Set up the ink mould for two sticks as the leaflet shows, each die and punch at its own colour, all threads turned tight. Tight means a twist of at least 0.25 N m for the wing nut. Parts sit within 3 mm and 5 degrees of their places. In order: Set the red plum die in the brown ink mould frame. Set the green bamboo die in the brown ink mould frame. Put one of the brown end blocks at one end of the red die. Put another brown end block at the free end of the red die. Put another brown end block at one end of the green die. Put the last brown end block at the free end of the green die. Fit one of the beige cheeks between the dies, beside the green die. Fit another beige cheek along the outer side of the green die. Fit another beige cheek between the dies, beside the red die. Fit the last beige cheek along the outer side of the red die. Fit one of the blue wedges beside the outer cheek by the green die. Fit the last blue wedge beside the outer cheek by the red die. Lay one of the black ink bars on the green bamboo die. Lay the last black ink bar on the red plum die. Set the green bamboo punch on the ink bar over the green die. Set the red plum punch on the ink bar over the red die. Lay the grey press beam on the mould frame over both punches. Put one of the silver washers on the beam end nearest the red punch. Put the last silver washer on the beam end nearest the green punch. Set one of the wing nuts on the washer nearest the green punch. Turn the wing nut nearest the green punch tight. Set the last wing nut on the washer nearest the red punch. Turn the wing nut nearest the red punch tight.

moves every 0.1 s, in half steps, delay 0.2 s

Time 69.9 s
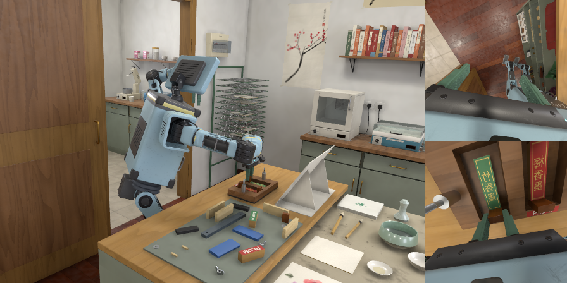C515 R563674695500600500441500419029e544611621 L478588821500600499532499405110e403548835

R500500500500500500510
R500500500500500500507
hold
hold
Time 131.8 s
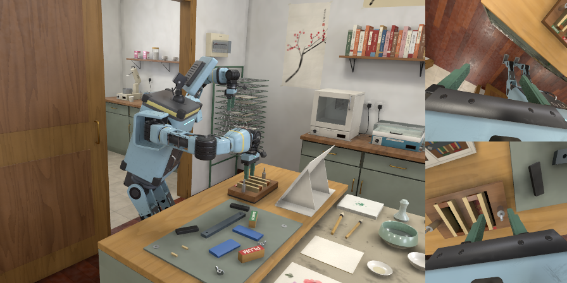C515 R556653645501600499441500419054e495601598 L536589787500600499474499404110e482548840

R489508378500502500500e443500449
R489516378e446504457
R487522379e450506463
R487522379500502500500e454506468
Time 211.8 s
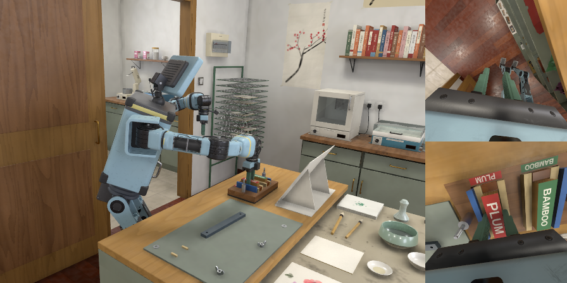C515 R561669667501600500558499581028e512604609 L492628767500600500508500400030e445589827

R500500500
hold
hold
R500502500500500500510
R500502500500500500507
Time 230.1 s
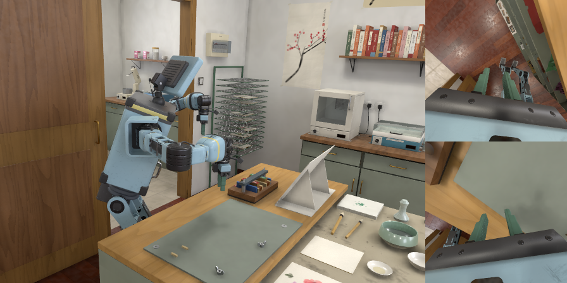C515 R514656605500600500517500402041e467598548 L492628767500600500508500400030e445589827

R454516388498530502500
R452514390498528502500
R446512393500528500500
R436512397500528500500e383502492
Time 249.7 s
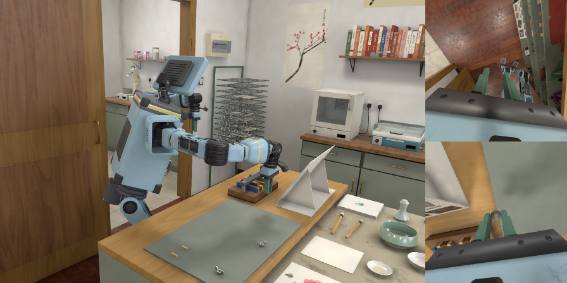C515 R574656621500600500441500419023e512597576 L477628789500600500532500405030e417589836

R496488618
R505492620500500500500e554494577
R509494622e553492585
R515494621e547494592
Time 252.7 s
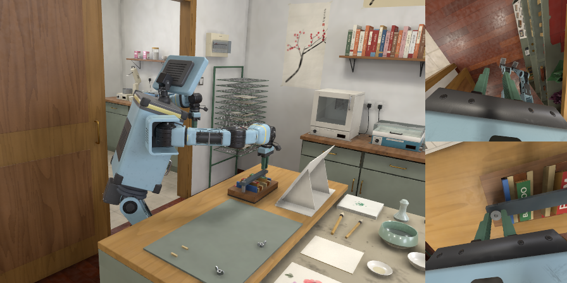C515 R585657701500600500441500419023e534599643 L477628789500600500532500405030e417589836

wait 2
R500500498502498500500
R500502498
R502502498
hold
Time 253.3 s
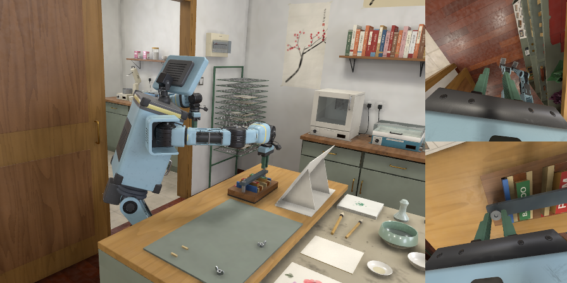C515 R585656700500600501442501419023e535599642 L477628789500600500532500405030e417589836

R502500500
R502500502
hold
hold
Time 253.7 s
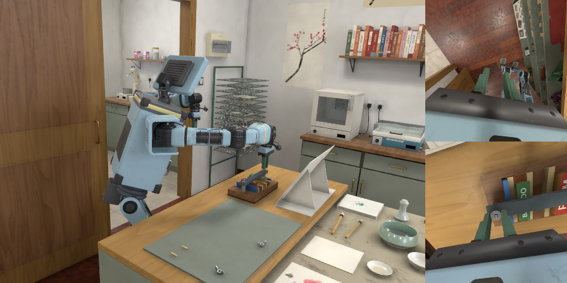C515 R585657700500600501442501419023e535599642 L477628789500600500532500405030e417589836

R500500502
R498500502500500500500
R498500500
hold
R500500498
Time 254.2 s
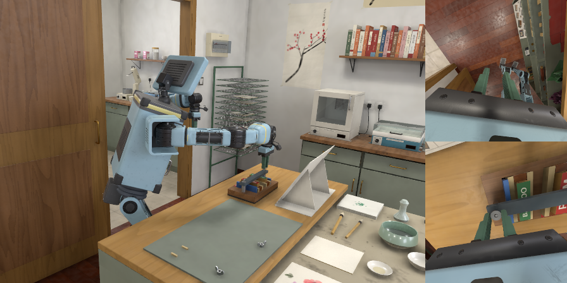C515 R585657701500600501442501419023e535599642 L477628789500600500532500405030e418589836

hold
R500500498
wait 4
R500502500
R502504500
R500506500
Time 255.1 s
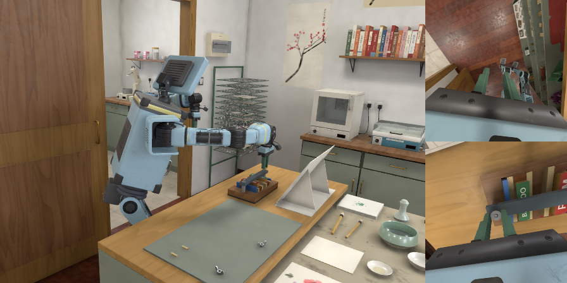C515 R585657700500600501442501419023e535599642 L477628789500600500532500405030e417589836

R500508502
R500510500
R500512500
R500512500
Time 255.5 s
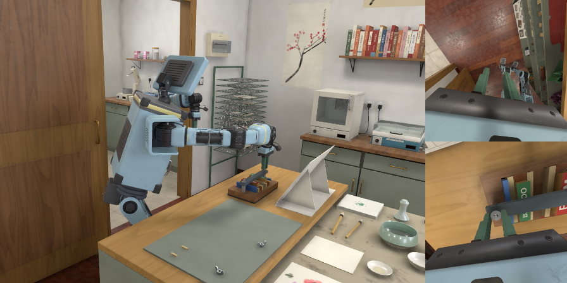C515 R585658700500600501442501419023e535600642 L477628789500600500532500405030e417589836

R500510500
R500506500
hold
hold
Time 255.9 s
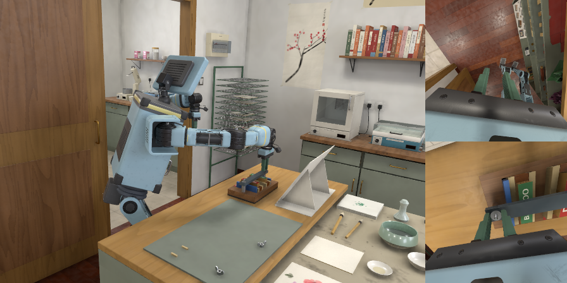C515 R585661700500600501442501419023e534601642 L477628789500600500532500405030e417589836

R500500500500500500510
R500500500500500500507
hold
hold
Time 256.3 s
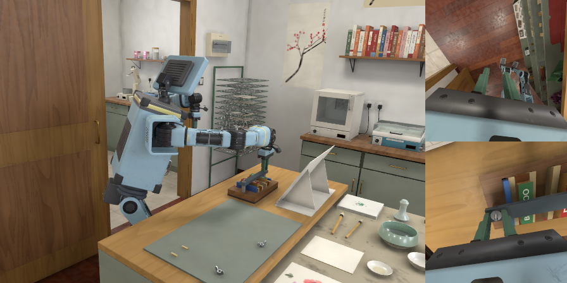C515 R585661700500600501442501419033e534601642 L477628789500600500532500405030e417589836

R500496500
R500482496
R497468488500498500500
R494466464500494500500
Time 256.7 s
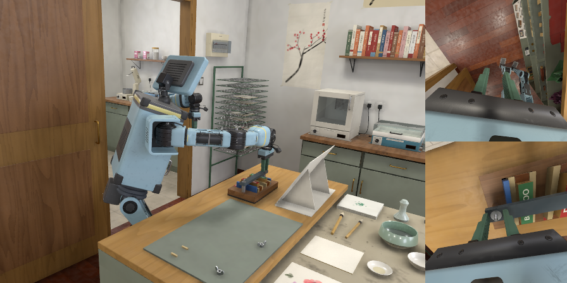C515 R585660700500600501442501419030e535600642 L477628789500600500532500405030e417589836

R490472434500488500500
R487482403500482500500e496486398
R484492385500478502503e488490385
R481498377500476502500e480496383
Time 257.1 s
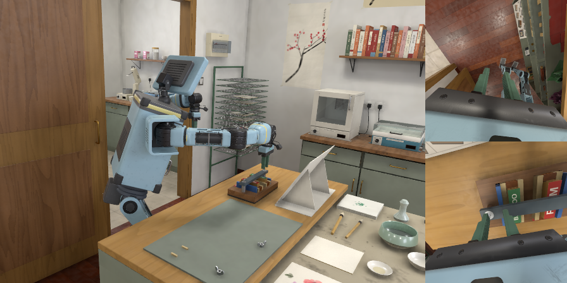C515 R583653690500600501447501415030e535597626 L477628790500600500532500405030e417589836

R479504375500476502500e470500385
R479500377500476500500
R479500377500476500500
R479502375500478500500
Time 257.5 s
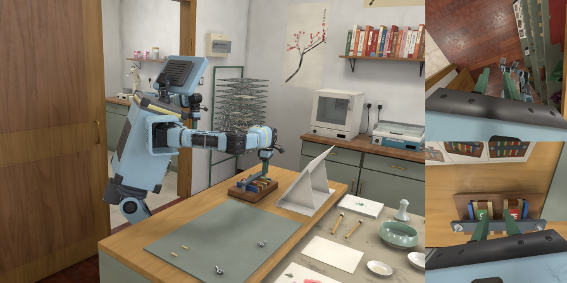C515 R579653663500600501463501407033e528597601 L477628789500600500532500405030e417589836

R481500375498478500500
R481502377498476502500
R481506379500476502500e442496429
R481512377500478500500
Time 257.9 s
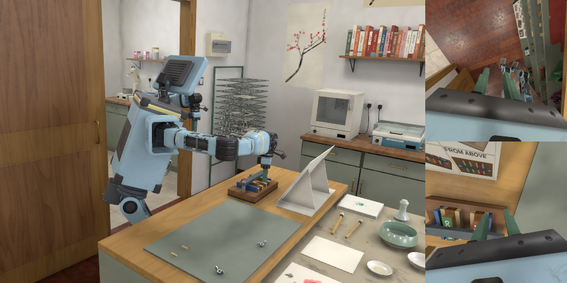C515 R574653635500600501481501402033e516598581 L477628789500600500532500405030e417589836

R481514377500478500500
R481516377500476500500
R481520379498476500500
R479520377498476500500
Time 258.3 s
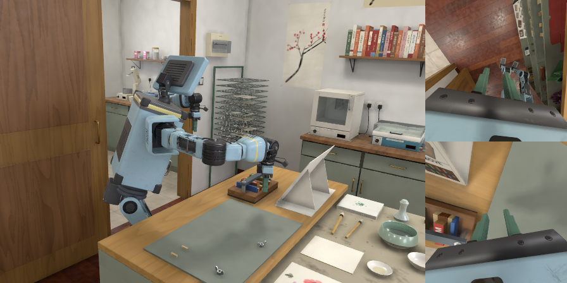C515 R570656608500600501498501400033e502598568 L477628789500600500532500405030e417589836

R479520379500476500500
R481520379500478500500
R481520379500478500500
R481518377498476500500
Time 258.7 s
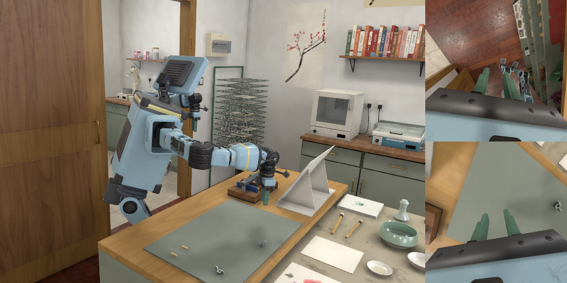C515 R565660581500600501516501401033e490599560 L477628789500600500532500405030e417589836

R481520379498476500500
R482522383500476500500
R482524391500478500500
R487532415498484500500
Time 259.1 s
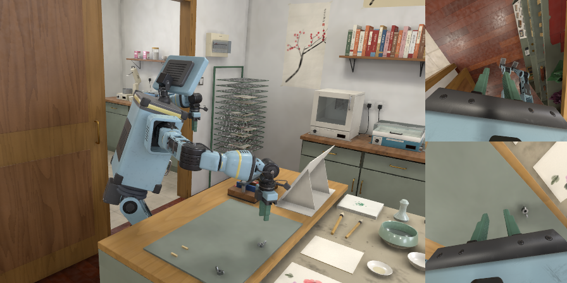C515 R560665552499600501535501406033e485599557 L477628789500600500532500405030e417589836

R491538444498490500500
R496534472500494500500
R497526490
R500514500
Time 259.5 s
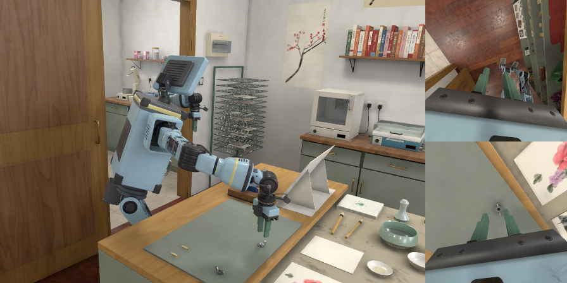C515 R558672538499600501543501410033e486600558 L477628789500600500532500405030e418589836

hold
hold
R500500500
hold
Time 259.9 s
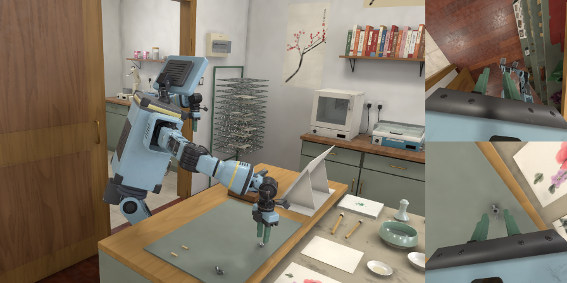C515 R558675538499600501543501410033e487600558 L477628789500600500532500405030e418589836

hold
R500502502
R498510502500502500500
R498520502500504500500
R500526502
R500530500
R500528500
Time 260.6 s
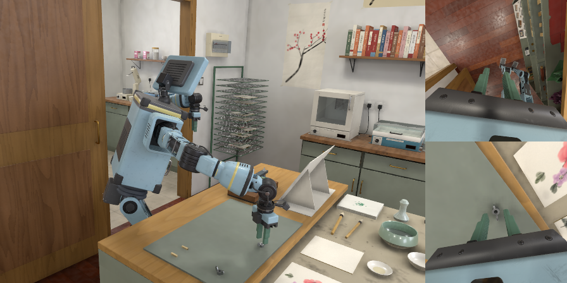C515 R558677538500600501542501409033e487601559 L477628789500600500532500405030e418589836

R500520500
R500512500
hold
hold
